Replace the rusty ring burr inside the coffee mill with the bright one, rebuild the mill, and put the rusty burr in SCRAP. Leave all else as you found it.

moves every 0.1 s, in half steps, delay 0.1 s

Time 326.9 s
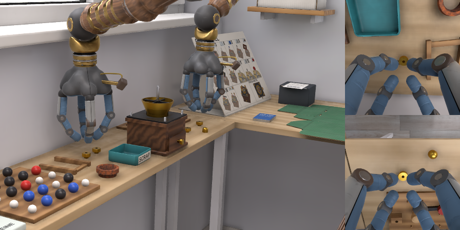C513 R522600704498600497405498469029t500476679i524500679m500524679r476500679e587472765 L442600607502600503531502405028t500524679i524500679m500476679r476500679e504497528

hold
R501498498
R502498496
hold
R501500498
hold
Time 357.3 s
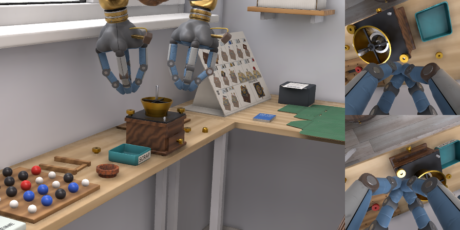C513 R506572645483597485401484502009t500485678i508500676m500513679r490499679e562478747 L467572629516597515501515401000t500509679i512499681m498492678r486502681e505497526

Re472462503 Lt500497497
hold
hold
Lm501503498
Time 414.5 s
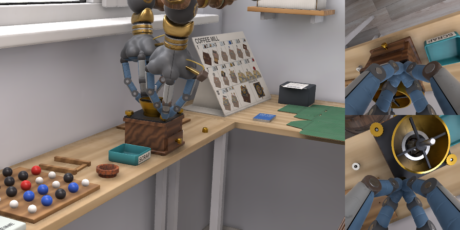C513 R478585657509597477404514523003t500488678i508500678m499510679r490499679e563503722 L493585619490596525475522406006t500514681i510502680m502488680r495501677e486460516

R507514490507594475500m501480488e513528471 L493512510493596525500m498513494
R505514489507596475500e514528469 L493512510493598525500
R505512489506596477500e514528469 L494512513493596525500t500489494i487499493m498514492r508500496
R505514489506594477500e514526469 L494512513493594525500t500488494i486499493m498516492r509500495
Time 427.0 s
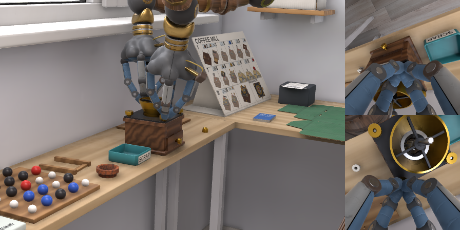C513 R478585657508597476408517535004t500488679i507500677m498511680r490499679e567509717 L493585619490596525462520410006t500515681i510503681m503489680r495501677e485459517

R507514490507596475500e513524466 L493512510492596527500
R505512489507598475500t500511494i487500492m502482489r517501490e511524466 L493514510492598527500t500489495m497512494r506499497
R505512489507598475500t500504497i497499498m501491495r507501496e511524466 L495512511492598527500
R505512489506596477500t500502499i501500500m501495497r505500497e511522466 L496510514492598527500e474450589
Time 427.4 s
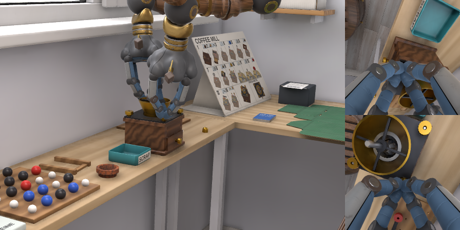C513 R478585656509597477452525584004t500488679i507500677m498511679r489499679e569513710 L493585619490596525413504450006t500514681i510503680m502489680r495501678e475441535

R504510491506594477500e511520467 L496510514491596524500t500488494i487497493m498514493r508499496e488478554
R504508491506590477500r505500497e509518471 L497508512491592524500i485497492m497515492r509499495e497500521
R503496493505562485500t500503498e506510483 L497496512496562518500t500487493i484497491m497516491r510499494e502506496
R503482493 L499482511t500486492i482498490m497518490r511500493e505510474
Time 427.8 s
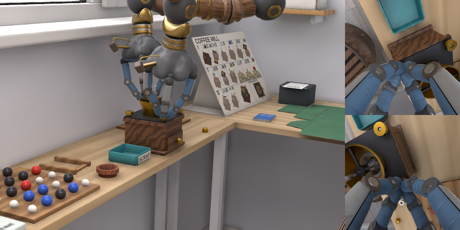C513 R479584656509597476522521595007t500486679i509500677m499513680r489499679e571517705 L492584619490596525403485518006t500513681i511501681m503488681r495500678e473436541

R503482497497480505500i499499499 L500482509504480495500i481499489m497520489r512500493e515532439
R504486500493444515500 L502486510509446486500t500486492i479499488m497521488r513501492e525554423
R504494500492428518500 L505494503508428482500t500485492i480499488m497521488e532568427
R504498500493418521500 L504498502509418480500t500485491i479499487m497522487r515500491
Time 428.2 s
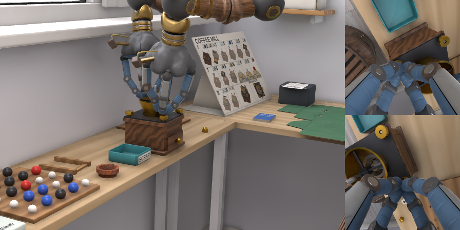C513 R479582655509597476487525596007t500486679i509500677m499512680r489499678e571515709 L492582620490596525401494484005t500513681i510501681m503488681r495500678e478446526

R504498502492410523500r504500498 L502500501511410476500t500484491i478499486m497523486r516500490
R501496503491404524500e486476531 L503496499510406474500t500485491i479499487m498522487r515500491
R502490505492402527500 L501490498506404472500t500492496i489498494m498512494r505501497
R503480508493402530500e493476539 L501482498505402469500t500494497i492498496m498509496r502501499
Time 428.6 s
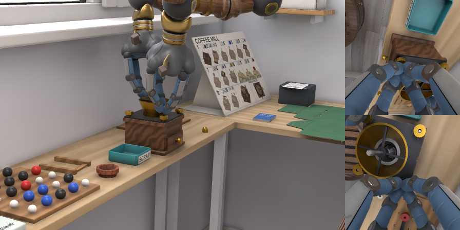C513 R479581655508597477429522567007t500486679i509500677m499512680r489499678e569511715 L492581620491596525430512429005t500513681i510501681m503488681r495500678e491465510

R505472509494400532500e497472545 L502474496504400467500m499508495r502502498
R505468509496398533500e496470547 L501470494503400466500t500494496
R507468510498396532500e494468546 L501470494500400467500r502501498
R505474509501398531500e491464542 L501474494499400469500t500494496
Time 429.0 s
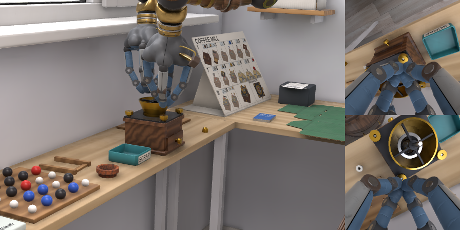C513 R479575657501597477401497485007t500486679i509500677m499512680r489499678e569505726 L492574618499597523515523404007t500514681i510501681m502487681r494500677e505480502

R501482507500402529500e487462538 L502482496498402471500
R503490503500428520500 L503490499498428479500
R504496502501468507500 L502498501497470492500t500494497
R502498501 L502500501498494499500m500508496
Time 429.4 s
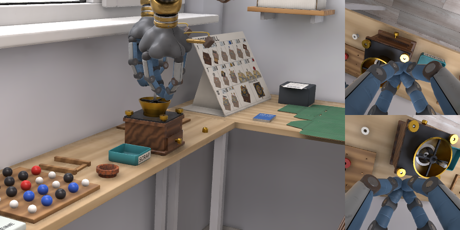C513 R479572658498597477423484438007t500486679i509500677m499512680r489499678e568499732 L492572617502597523564516425007t500514680i510501681m502487681r493500677e514491501

L502500501r502500499
hold
R503502499499476506500 L504502502500476496500t500495497
R503508499499436513500 L505508503501436489500r502501499e544550509
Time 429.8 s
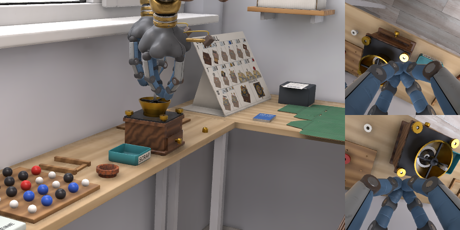C513 R479572658498597477429483432007t500486679i509500677m499512680r489499678e567499732 L492572618502597522570515431007t500514680i510501681m502487681r493500677e516493501

R503514499500414515500 L505514504502414486500e567568513
R501520494498410514500t500502498i498500499 L504520506502410486500e578576521
R501524494498410514500 L503526508503410488500i493499496e584576528
R501524494496412514500 L503526508505412489500m501508496e587570531
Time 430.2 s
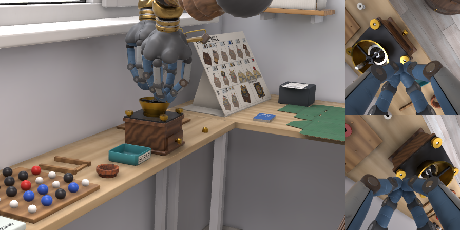C513 R479577657503597477490477403007t500486678i509500677m499512680r489499678e561492733 L492577619497597524599505491008t500514680i510501681m502487681r493500677e533509505

R500524496493414515500 L506526507506414487500e587564536
R500522496492414516500t500503499 L506522507507414485500i493499496m501507496r501501499
R502516496492412516500 L505516504508414484500t500495497
R502510496493412519500 L503510503508412482500
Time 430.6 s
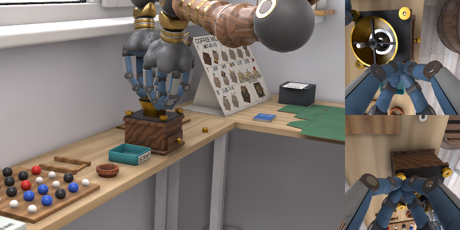C513 R479582655509597476556475421007t500486679i509500677m499512680r490498678e555488732 L492582620492596526583492555008t500514680i510502681m502487681r493500677e553522513

R501504498492412523500e480480500 L504506502507410479500
R502500501492412523500 L502502501507412479500r501500499
R502510501495440515500 L502512501505442485500e525516527
R503524499 L502524501500482496500i493499496e485496493
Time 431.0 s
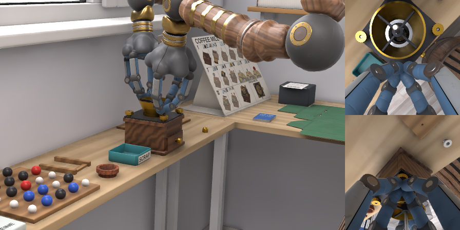C513 R479584655509597476593483468007t500486679i509500677m499512680r490498678e552485732 L492584620490596526535479591007t500514680i510502680m503488680r493500677e565528522

R503520499503528493500 L503520499496528509500e457480469
R503510499506570483500t500504498i497500499m500492496r505501497 L504516502494570517500t500495497m500504498
R503510499507586479500t500508496i491500496m501485492r512501493e510522492 L501514503493588521500
R504510500508586477500t500512493i485500492m501479487r518501489e509520491 L500512504492586523500i493497496m498502499r501500499
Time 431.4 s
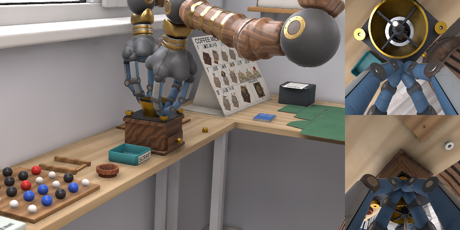C513 R478585655509597476577478440006t500487678i508500676m498512680r490499678e554487731 L492585620490596526564487576005t500515680i511504681m505491677r493501677e553522513

R504510500506584477500e510522487 L503510503492584523500i493497496e438464471
R507510499506586477500t500509496i490499495m501483491r513501493e513524486 L503510503492588523500i493498496
R507510499508590477500t500505498i496500498m501490494r507500496e513524486 L501510503492590523500i494498496m498501500r501500500
R508510497509592476500m502489495r507501497e512526484 L501508503492592523500t500492495i489498494m498506497r505500498
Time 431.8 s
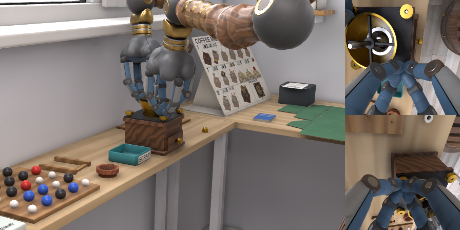C513 R478585656508597476511475404004t500488678i508501677m498512680r490500678e556492729 L492585620490596525599507513005t500515680i511504680m504491677r493502676e537511505

R508510497507592475500e513528482 L499508502491594524500t500491496m497506498
R509510495507594475500t500506498i494499497m502487494r509500496e513528482 L498508504491594524500i489497494m497508497r505499499
R509508495507596475500t500506497i492499496m501486492r510500494e511526481 L499508502491596524500t500490496
R509510495508596473500t500508496i491499495m501485491r512500494 L497508501490596526500i488497494m497509496r505498499
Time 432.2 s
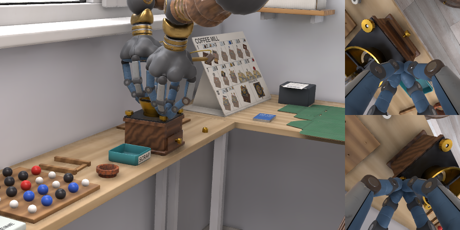C513 R478585656508597476449483416005t500488679i508501677m499512681r490500679e559497727 L493585620490596526586521453006t500515680i511503680m503490679r495502675e516494502

R509510495508596473500i490499494m501484490r513500493 L496508500490596526500
R510510493507596475500t500509495i489499494m501483490r514500493 L495508502492598527500t500490495m497511495
R508510493507596475500t500510494i488499493m501481489r515500491e513526477 L494508504492598527500r505499499
R509510491507596475500t500511494i487499492m501480488r516500491e509524476 L493508506490598526500
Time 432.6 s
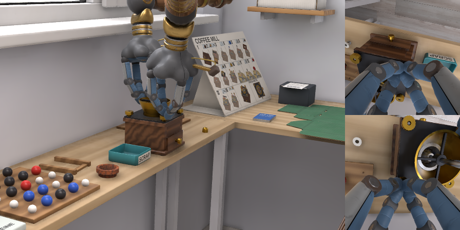C513 R478585656508597476404501472004t500488679i508501677m499512680r490500678e563502723 L493585620490596526527527408006t500514680i510503680m503489680r495501676e498475507

R509510491505596474500t500512493i486499491m501479487r517500489e513526473 L493508506490598526500e421408567
R507510490505596474500i485500491m501479487r518500489e513528471 L494508508492598527500t500489495m497512494e429410573
R507510490507596475500e512528468 L494508508493598525500i487497494r505499498e438416582
R505508489507596475500e512526468 L496508509493596525500e445420589
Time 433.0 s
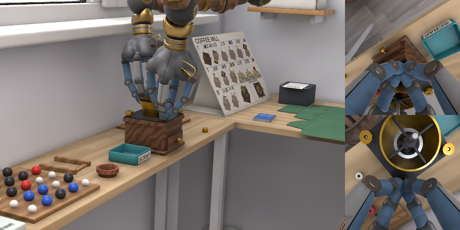C513 R478585657509597477412519544004t500488678i507501677m498511680r490499678e566507718 L493585619490596525453518413007t500515681i510503680m503489680r495501677e482454521

R504508491506598477500t500511494i487499492m502481489r517501490e512526468 L495508511492596527500t500489495
R504510491506598477500t500504498i497499498m501491495r507500496e514526469 L495508511492598527500
R504508491506596477500t500502499i500500499m501494497r505500498e511522467 L494508513493598525500t500489495i486498493m498514493r508500496e475446588
R504508491506594477500t500502498i501500500m502494496r505499497e511520467 L497508512493596525500t500488494i485498492m498516492r509500495e489476552
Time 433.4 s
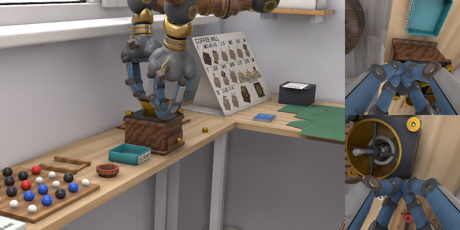C513 R479585656509597476478525594005t500487679i508501677m498512680r489500679e569512712 L492585619490596525403497475006t500513681i510502681m502488681r495500678e474438539

R503506493506590477500t500502498r505499497e510520469 L499504513493592525500t500487493i484498491m498517491r510500494e496498522
R503494493505562485500e507512481 L499494513494562517500i482498490m498518490r511500494e502506496
R503482495 L499484511t500486492i481499489m498519489r512500493e505512474
R503482497497480505500m500492496 L500482509504480495500t500485492i479499488m497521488r513500492e516536441
